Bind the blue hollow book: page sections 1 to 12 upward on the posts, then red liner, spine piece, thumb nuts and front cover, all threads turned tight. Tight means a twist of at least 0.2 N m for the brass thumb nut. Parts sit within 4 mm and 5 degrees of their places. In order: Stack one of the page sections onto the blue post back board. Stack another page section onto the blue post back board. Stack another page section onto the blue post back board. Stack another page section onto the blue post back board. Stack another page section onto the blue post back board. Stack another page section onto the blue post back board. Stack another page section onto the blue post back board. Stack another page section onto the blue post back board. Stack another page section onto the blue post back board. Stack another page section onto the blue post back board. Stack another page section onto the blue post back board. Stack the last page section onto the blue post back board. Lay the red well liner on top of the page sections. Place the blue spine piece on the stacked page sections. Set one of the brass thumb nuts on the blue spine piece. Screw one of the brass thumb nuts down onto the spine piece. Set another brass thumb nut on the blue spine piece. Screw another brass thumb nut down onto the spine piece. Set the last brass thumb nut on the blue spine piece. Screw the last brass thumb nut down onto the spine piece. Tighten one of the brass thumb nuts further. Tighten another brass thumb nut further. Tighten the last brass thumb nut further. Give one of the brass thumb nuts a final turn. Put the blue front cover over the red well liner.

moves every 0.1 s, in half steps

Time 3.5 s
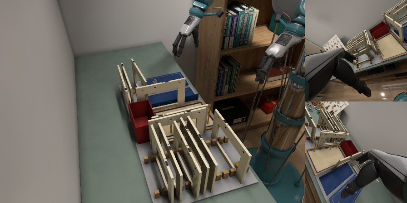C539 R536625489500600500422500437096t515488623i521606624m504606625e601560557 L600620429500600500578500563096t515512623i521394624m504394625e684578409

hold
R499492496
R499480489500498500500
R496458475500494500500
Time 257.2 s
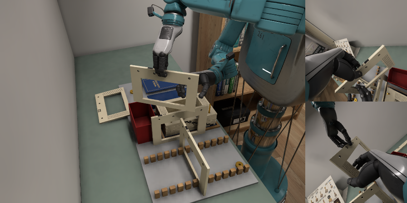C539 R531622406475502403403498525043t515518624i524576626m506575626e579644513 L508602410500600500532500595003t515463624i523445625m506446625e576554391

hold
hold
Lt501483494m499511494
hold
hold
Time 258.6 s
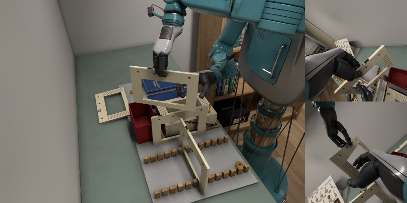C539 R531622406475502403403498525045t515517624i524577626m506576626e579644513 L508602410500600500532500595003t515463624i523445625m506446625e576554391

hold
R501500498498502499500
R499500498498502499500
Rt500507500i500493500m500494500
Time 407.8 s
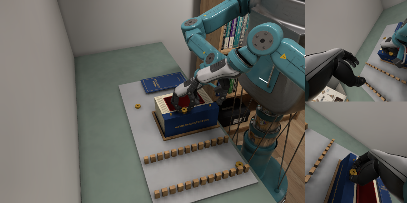C539 R528656426500600499400500506017t514530624i524562625m506562624e543610498 L539611384500600500599500484046t515484624i524423625m507423625e617593341

R496500499502480501500t500499500i500501500m500501500
R498500501501462498500t500499500
R498500501501434498500t500499500i500502500m500502500e474486557
R499502502502410499500t500499500i500503500m500503500
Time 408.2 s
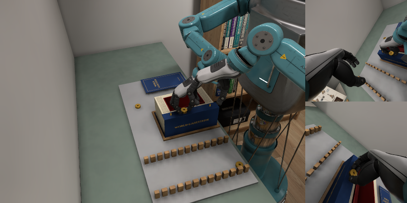C539 R528656426500600499402500479022t514527624i524563625m506564624e540608505 L539611384500600500599500484046t515484624i524423625m507423625e617593341

R499500502502398499500t500496500i500506500m500506500
R499500502501396498500t501494500i500507500m500506501e481482576
R499500502500402500500t501496500m500505501
R499500502500412500500
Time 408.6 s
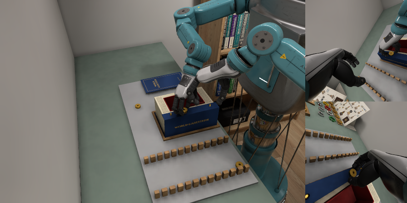C539 R528656426500600501442500419033t514522624i524570625m506570625e536604519 L539611384500600500599500484046t515484624i524423625m507423625e617593341

R499502502501420498500
R498500501499424498500m501501500
R496500499499428498500
R498498499498430499500
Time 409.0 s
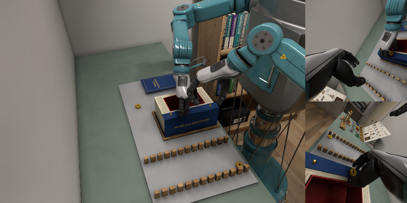C539 R527656427500600501494501400035t515522624i524571625m507572625e535603522 L539611384500600500599500484046t515484624i524423625m507423625e617593341

R501500498500426500500
R500500500500422500500
R500500500500420500500
R500500500500422500500
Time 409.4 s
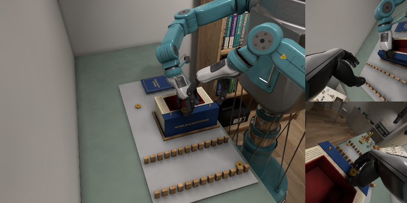C539 R527656426500600500548500412035t515522624i524571625m507572625e537605513 L539611384500600500599500484046t515484624i524423625m507423625e617593341

R501500498500432500500
R502500499500448500500t501503500i500499500m500498500
R500500500499470502500t501508500i500493500m500492500
R498500501501488502500t500512500i500490500m500489500
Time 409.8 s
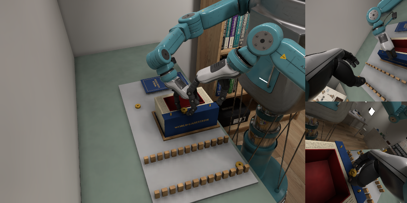C539 R528656426500600500577499437030t515525624i524569625m507569625e541604500 L539611384500600500599500484046t515484624i524423625m507423625e617593341

Rt500511500i500489500m500489500
R500500500500502500500t500502500i500501500m499500500
R500502500500504500500t501508497i499498499m499498498
R500502500500508500500t502516494i498495497m499495496
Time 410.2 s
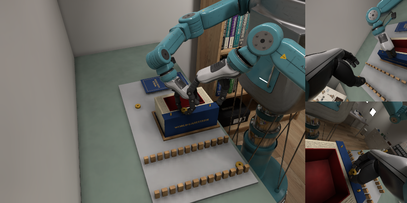C539 R528656426500600500577500437020t515530625i524565625m506564625e541604500 L539611384500600500599500484046t515484624i524423625m507423625e617593341

R500500500500526500500t502518493i498492497m500492496e486498531
R500500500500548500500t502519494i499490497m500491497
R500498500500566500500
R500498500500576500500
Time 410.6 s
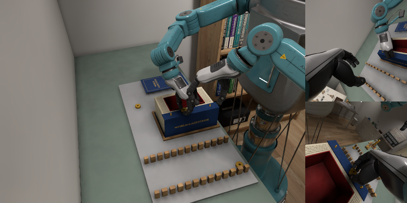C539 R527656426500600501554501416017t515531624i524564625m506563624e537604510 L539611384500600500599500484046t515484624i524423625m507423625e617593341

R500500500500580500500
R501500498498580499500
R501500498498576499500
R500498500498572499500e494478519
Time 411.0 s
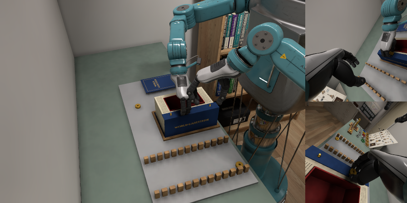C539 R528656427499600501500501400017t515531624i524563625m506562625e535602521 L539611384500600500599500484046t515484624i524423625m507423625e617593341

R500500500499574498500
R501500498501578498500
R501500498500586500500
R499500498500592500500
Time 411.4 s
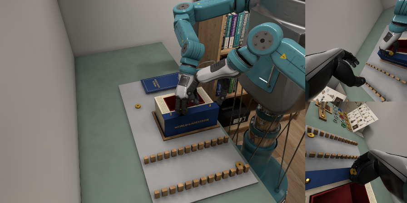C539 R528656427500600501446501416017t514531624i524563625m506562625e535601520 L539611384500600500599500484046t515484624i524423625m507423625e617593341

R499500498500600500500e512514441
R499500498500606500500
R497500497502608501500
R496498499502606501500t504520493
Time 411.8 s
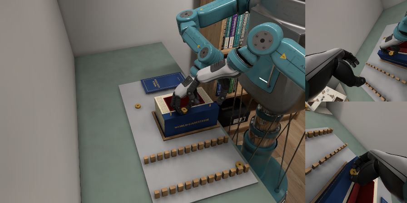C539 R528656426501600500403501475017t514530624i524562625m506562625e539605505 L539611384500600500599500484046t515484624i524423625m507423625e617593341

R498500499502588501500e532508422
R498500499501566502500e524494441
R498498499502538501500
hold
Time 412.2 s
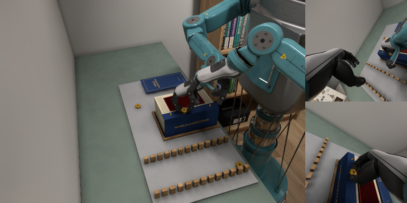C539 R528656426500600499403500523017t514530624i524562625m506562625e544606493 L539611384500600500599500484046t515484624i524423625m507423625e617593341

hold
Rt504515496i499494499m500494498
R498500499500496500500t501505499i499498500m500498500
R498500499500480500500t500499500i500501500m500501500
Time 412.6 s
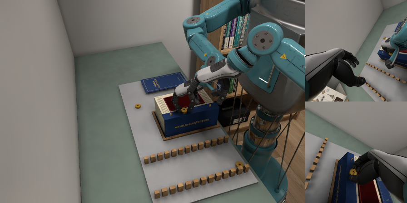C539 R528656426500600499403500523018t514530624i524563625m506562625e544606493 L539611384500600500599500484046t515484624i524423625m507423625e617593341

R498500501500462500500t500499500
R498500501502436499500t500499499i500502499m500502499
R498502501502416499500t500499500i500502500m500503500e468480570
R499502502501406498500t500495500i500506500m500507500
